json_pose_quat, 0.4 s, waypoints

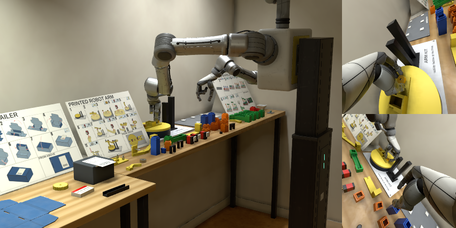R 529 -87 192, 0 0 -100, 89 45 0, 20, tips 14 25 134, 17 76 135, 7 47 80, -11 43 71. L 703 130 90, 1 1 -100, -57 82 0, 23, tips 15 -30 134, 26 -70 135, 6 -70 135, -11 -45 61. Base. Camera -759 2057 604, 57 -80 -20, -82 -58 0
{"right": {"position": [0.529, -0.087, 0.192], "rotation": [0.001, -0.523, -0.852, 0.000], "gripper": 0.020, "thumb": [0.014, 0.025, 0.134], "index": [0.017, 0.076, 0.135], "middle": [0.007, 0.047, 0.080], "ring": [-0.011, 0.043, 0.071]}, "left": {"position": [0.703, 0.130, 0.090], "rotation": [0.004, -0.300, 0.954, 0.002], "gripper": 0.023, "thumb": [0.015, -0.030, 0.134], "index": [0.026, -0.070, 0.135], "middle": [0.006, -0.070, 0.135], "ring": [-0.011, -0.045, 0.061]}, "base": [0.000, 0.000, 0.000]}

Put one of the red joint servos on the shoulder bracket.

{"right": {"position": [0.529, -0.086, 0.192], "ring": [-0.011, 0.043, 0.070]}, "left": {"position": [0.700, 0.130, 0.089], "rotation": [0.001, -0.522, 0.853, 0.001], "gripper": 0.021, "thumb": [0.016, -0.032, 0.134], "index": [0.025, -0.069, 0.135]}}
